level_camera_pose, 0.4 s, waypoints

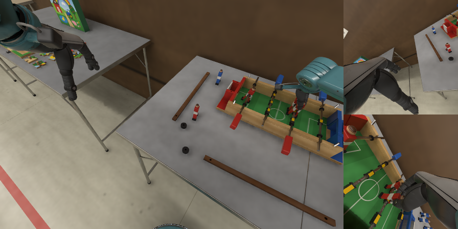R 514 451 421, 30 93 -20, 55 0 83, 13, tips 15 33 124, 21 60 125, 4 61 125. L -214 237 306, 0 100 -3, -8 -3 -100, 96, tips 15 12 123, 21 -106 124, 4 -106 125. Base. Camera 556, 0 77 63, 100 0 0
R629613355530593480555500583013t500500500i500500500m500500500 L446559326500600497492497400096t500500500i500500500m500500500 B500500500

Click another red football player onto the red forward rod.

R629613356531593479556500583000t502515496i500490496m500494497
